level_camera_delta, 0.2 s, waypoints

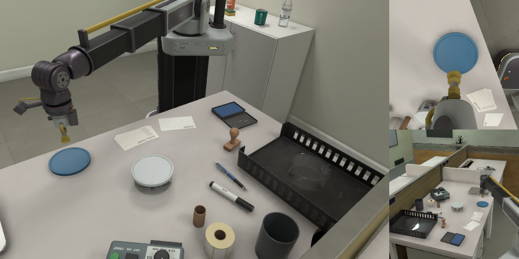R -332 516 613, -1 100 -5, -36 4 93, 40. Camera 599, 4 60 80, 100 -6 0

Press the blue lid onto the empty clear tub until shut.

R496523500505501499500
